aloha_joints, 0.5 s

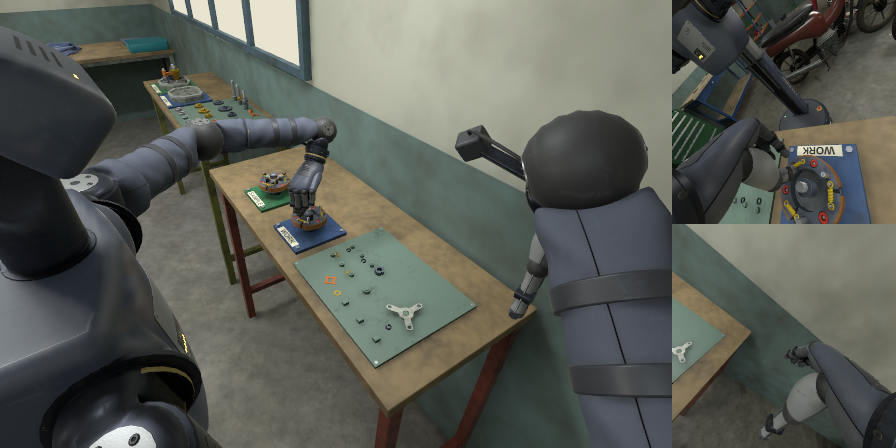R joints 100 60 -62 111 -101 99 -133, 506 -275 356, 0 0 -100, 100 0 0, 96, tips 15 -12 123, 21 106 124, 4 106 125, -13 107 122, -28 104 102. L joints 86 45 -94 54 117 -113 -138, 522 371 94, -2 -1 -100, 87 49 -3, 5, tips 15 -32 125, 16 -61 126, 7 -43 73, -9 -40 65, -21 -39 59. Torso joints 700. Base. Camera 131 -389 672, 45 67 -60, 83 -56 0
[1.500, 0.780, -1.636, 0.949, 2.034, -1.967, -2.402, 0.05, 0.015, -0.032, 0.125, 0.016, -0.061, 0.126, 0.007, -0.043, 0.073, -0.009, -0.040, 0.065, -0.021, -0.039, 0.059, 1.745, 1.041, -1.084, 1.931, -1.760, 1.720, -2.326, 1.00, 0.015, -0.012, 0.123, 0.021, 0.106, 0.124, 0.004, 0.106, 0.125, -0.013, 0.107, 0.122, -0.028, 0.104, 0.102, 0.700, 0.000, 0.000, 0.000]

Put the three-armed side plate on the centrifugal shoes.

[1.548, 0.803, -1.673, 0.999, 2.054, -1.949, -2.378, 0.04, 0.015, -0.033, 0.125, 0.016, -0.061, 0.126, 0.007, -0.043, 0.074, -0.009, -0.040, 0.066, -0.021, -0.040, 0.060, 1.747, 1.041, -1.083, 1.931, -1.760, 1.722, -2.326, 1.00, 0.015, -0.012, 0.123, 0.021, 0.106, 0.124, 0.004, 0.106, 0.125, -0.013, 0.107, 0.122, -0.028, 0.104, 0.102, 0.699, 0.000, 0.000, 0.000]
